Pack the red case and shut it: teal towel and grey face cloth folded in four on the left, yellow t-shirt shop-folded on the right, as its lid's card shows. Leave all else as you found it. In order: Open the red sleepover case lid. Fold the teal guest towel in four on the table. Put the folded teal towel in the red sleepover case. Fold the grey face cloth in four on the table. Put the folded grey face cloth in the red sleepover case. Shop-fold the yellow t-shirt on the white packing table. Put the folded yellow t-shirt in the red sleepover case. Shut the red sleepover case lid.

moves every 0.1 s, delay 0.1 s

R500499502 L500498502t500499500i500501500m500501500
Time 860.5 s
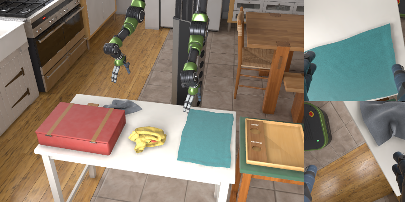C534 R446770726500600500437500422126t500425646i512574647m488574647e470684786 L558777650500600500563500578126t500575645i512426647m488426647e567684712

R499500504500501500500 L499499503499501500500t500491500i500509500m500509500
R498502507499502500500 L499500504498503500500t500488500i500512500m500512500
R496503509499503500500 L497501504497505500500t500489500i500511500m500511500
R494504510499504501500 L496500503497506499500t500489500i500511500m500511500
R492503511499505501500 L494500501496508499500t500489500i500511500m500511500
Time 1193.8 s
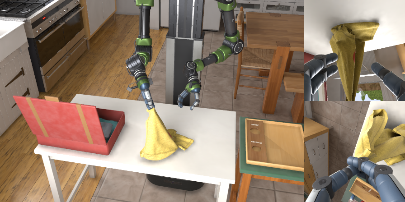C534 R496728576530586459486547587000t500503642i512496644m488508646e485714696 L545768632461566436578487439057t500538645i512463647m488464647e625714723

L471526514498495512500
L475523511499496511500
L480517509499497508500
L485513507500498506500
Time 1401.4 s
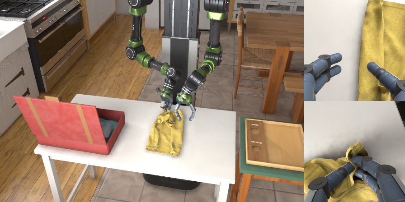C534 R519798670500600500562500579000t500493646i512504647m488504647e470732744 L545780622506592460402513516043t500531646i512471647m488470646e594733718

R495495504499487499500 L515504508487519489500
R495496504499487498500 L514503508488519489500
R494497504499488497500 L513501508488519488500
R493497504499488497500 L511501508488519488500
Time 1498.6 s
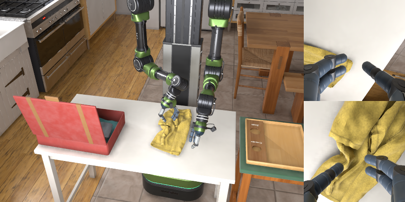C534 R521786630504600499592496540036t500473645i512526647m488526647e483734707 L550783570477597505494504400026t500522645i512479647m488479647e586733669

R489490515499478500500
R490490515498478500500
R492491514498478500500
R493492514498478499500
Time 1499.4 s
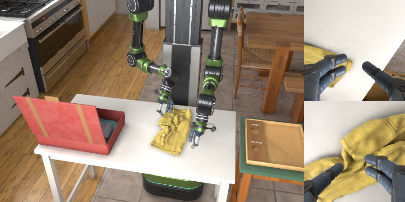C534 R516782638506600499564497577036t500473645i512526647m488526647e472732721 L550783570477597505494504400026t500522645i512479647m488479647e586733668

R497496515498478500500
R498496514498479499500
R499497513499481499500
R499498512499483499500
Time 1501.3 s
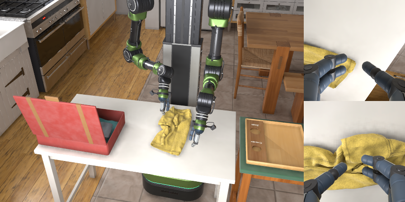C534 R516783640507600499528499596016t500484644i512517645m488517645e469731727 L551782574479598506493504400026t500522645i512479647m488479647e587733672

R502516473499496501500t500495502i500503502m500503502 L503494530498503496500
R501517476500497501500 L504495532499503496500
R500517479m500505502 L503495534499503496500
R499518483500499502500 L503496534499502497500
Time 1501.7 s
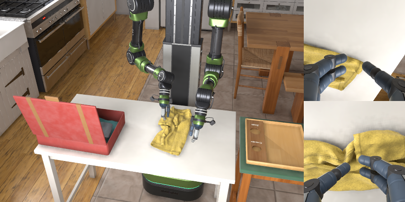C534 R516787632506600499524500597017t500483644i512517646m488517646e472732723 L552781581482598505490503401026t500522645i512479647m488479647e589734679

R500518485 L503496535499502497500
R500518488500500502500 L503497535499502497500
R500517490500500502500 L503497535
R500517494500500502500 L503498535499502498500
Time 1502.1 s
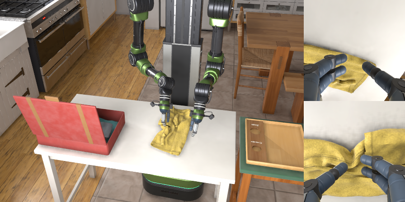C534 R516793626504600500524499597022t500480645i512519647m488519647e476733719 L553779593486599504488502401026t500522645i512479647m488479647e593733690

R500517497500500502500 L504498535499502498500
R500517499 L504499535
R500516500500500502500 L504499535500501498500
R500515501 L504500532500501499500
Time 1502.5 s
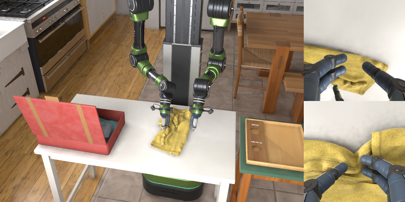C534 R516798625502600500524500597022t500480645i512519647m488519647e477733717 L554779602488599503486501401026t500522645i512479647m488479647e597732697

R500513500 L504499529500501499500
R500510501 L504499523
R500507501 L503499517
R500504501 L501500511
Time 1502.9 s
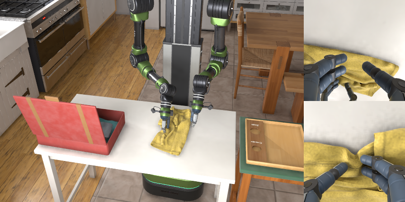C534 R516802625501600500524500597022t500480645i512519647m488519647e477733716 L555779611489599503485501401026t500522645i512479647m488479647e601730704

hold
L500500503
hold
hold
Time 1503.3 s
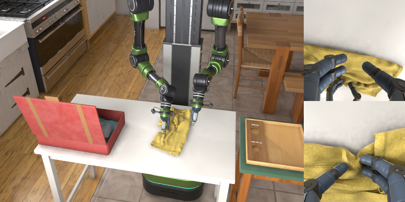C534 R516803625501600500524500597022t500480645i512519647m488519647e477733716 L555779613489599503485501401026t500522645i512479647m488479647e602729706

hold
R498501501i500501500
R496501501
R493501502500500501500
R491500503t500500501
R490500503
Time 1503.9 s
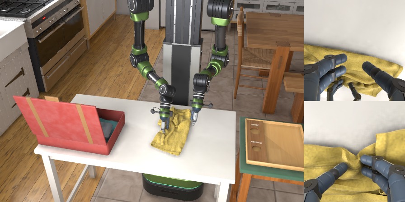C534 R515803625501600500524500597022t500480645i512519647m488519647e477733716 L555779613489599503485501401026t500522645i512479647m488479647e602729706

R489501504
R489501504
R489501504
R491501503
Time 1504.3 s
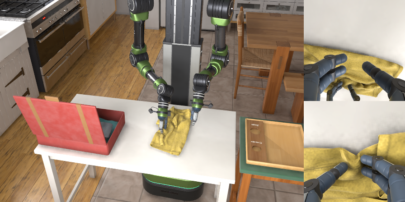C534 R512803626500600500524500597022t500480646i512519647m488519647e476733718 L555779613489599503485501401026t500522645i512479647m488479647e602729706

R492501502m500501500
Rt500500499
hold
hold
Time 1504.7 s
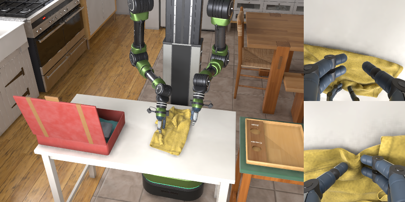C534 R510803627500600500524500597022t500480646i512519647m488519646e476733720 L555779613489599503485501401026t500522645i512479647m488479647e602729706

Rt500499500
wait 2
R502500500
R505500500m500501501
R507500499
R508500499500501500500
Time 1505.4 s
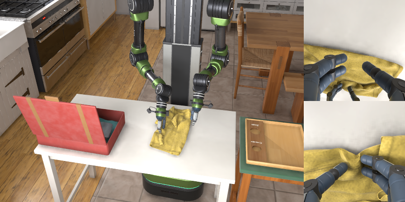C534 R510803627500600500524500597022t500480645i512519647m488519647e476733719 L555779613489599503485501401026t500522645i512479647m488479647e602729706

R507500499
Ri500499500
hold
Rt500500501
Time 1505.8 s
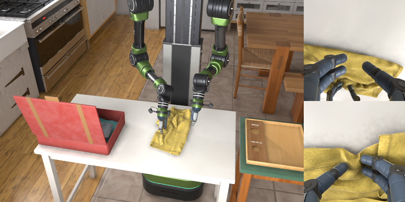C534 R512803626500600500524500597023t500480645i512519647m488519647e476733718 L555779613489599503485501401026t500522645i512479647m488479647e602729706

hold
hold
R500496500t500496500i500504500m500504500 L499500504t500504500i500496500m500496500
R500491501t500487500i500513500m500513500 L498500508t500509500i500491500m500491500
R501483501499500499500t500485500i500515500m500514500 L497501515499501499500
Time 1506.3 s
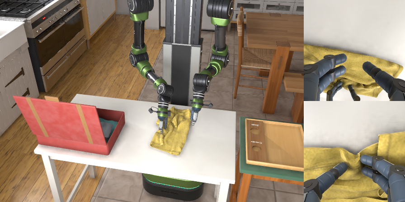C534 R512802626500600500525500597031t500475646i512523647m488523647e476733718 L555779614489599503485501401033t500526646i512476647m488475647e603729706

R501476502499499499500t500492500i500509500m500508500 L496501521
R502471504499499498500t500499499i500502500m500502499 L494502528
R503469508499499497500m500499500 L493503532
R505470514499499496500m500499500 L492503534500501500500
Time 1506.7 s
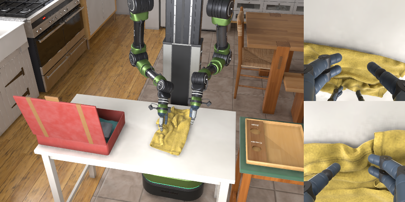C534 R512796626501600499524500597046t500468646i512531647m488531647e476733719 L554779620490599502484501401043t500531645i512470647m488470647e607728709

R507472521499499496500t500501500i500499500m500499500 L492504533
R509476526499499495500 L493504532
R509481531499499495500 L493504531500501500500
R510485533499499496500 L494505531500501500500
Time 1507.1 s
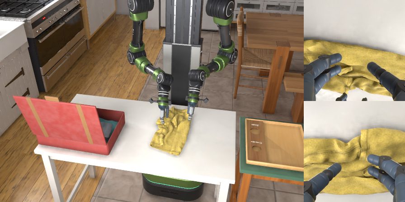C534 R515788632506600498523501597044t500469645i512530647m488530647e473732724 L552781630490600502484501401044t500531645i512470647m488470647e615725711

R510489535499499496500 L494504532500502500500
R510492536500499497500 L495504532
R509495537500498497500 L495504530
R509496535 L495504528
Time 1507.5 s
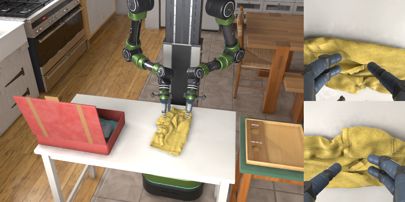C534 R518784643509600497522501598044t500469645i512530647m488530647e466729730 L550782639490600502482500402044t500531645i512470647m488470647e624722709

R508498532500499498500 L496503524500501501500
R507499527 L497502520
R505499521 L498502515
R503499513500499499500
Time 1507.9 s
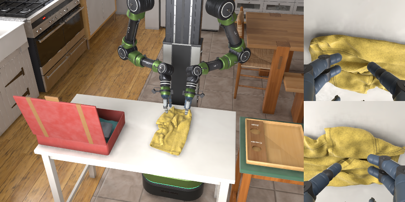C534 R520783653511599497521501598044t500469645i512530647m488530647e457727732 L549783647490599502481500402044t500531645i512470647m488470647e633720704

hold
L500500502
R500500501500500500500
hold
hold
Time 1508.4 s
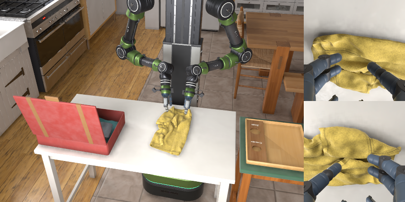C534 R521783655512599497520501598044t500469645i512530647m488530647e455726733 L548783648490599502481500402044t500531645i512470647m488470647e634720703

hold
hold
L500500500
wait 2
B496501500
L500500500 B483503500
B467506500
B455509500
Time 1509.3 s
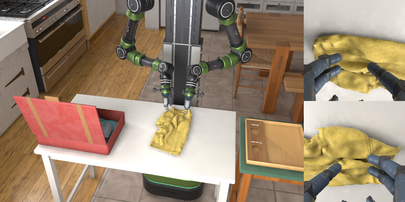C534 R521784656512599497520500598044t500469645i512530647m488530647e456726735 L549784649490599503481501402044t500531645i512470647m488470647e635720705

R503498507 B452510501
B457509501
B472505500
hold
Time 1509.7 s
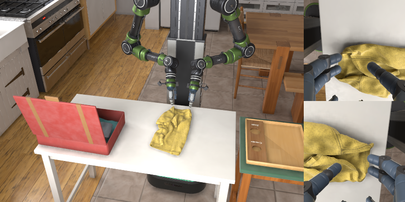C534 R530783675511599496520501598044t500469645i512530647m488530647e464726751 L558783668490599502481500402044t500531645i512470647m488470647e643720722

hold
hold
hold
hold
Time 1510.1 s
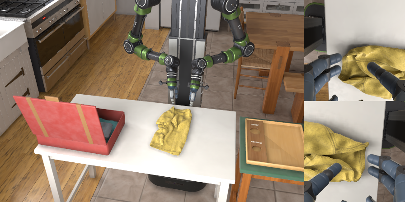C534 R530784675512599497520500598044t500469645i512530647m488530647e466726754 L558784668490599503481501402044t500531645i512470647m488470647e643720725

hold
hold
hold
hold
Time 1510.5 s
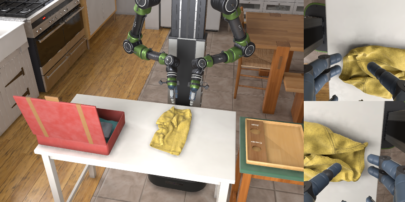C534 R531783677512599497520501598044t500469645i512530647m488530647e465726754 L559783670490599502481500402044t500531645i512470647m488470647e644720724

hold
hold
hold
hold
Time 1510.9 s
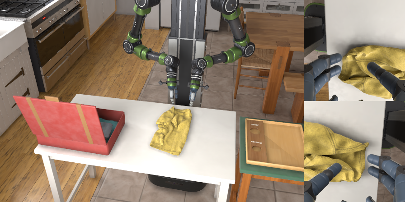C534 R531784676512599497520501598044t500469645i512530647m488530647e465726754 L558783669490599502481500402044t500531645i512470647m488470647e644720724

R500502503t500505500i500495500m500495500 L498502502t500499500i500501500m500501500
R500505505 L496505503500500501500t500491498i500507499m500507499
R499510508500499499500t500505500i500495500m500495500 L492510505t500497500i500504500m500503500
R499514511t500504499i500497499m500497499 L490514507501500502500t500491498i500507498m500507498
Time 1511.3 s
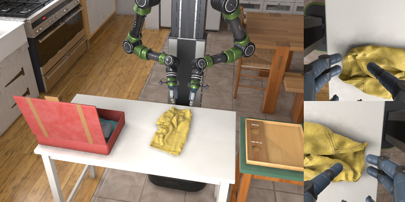C534 R531784677512599497520501598036t500473645i512526647m488526647e464726754 L558784670489599502481500402036t500527645i512473646m488473646e644720723

R499517513t500511497i500491498m500491498 L488517509t500501501i500499500m500500501
R500519513499499499500t500503499i500497499m500497499 L488519509501500502500m500499501
R500520511t500497501i500501501m500501501 L489521508500500502500i500498501m500498501
R500522509 L491522507
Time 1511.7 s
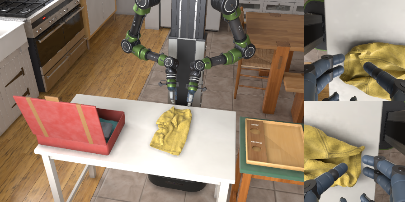C534 R531789680513599497519501598024t500480644i512521645m488521645e461725754 L554789672488599503481501402034t500526645i512474646m488474647e643721719

R500522506500500499500 L493523505500500501500
R500524504 L494523505
R501524503 L495524503
R501524502 L496523503
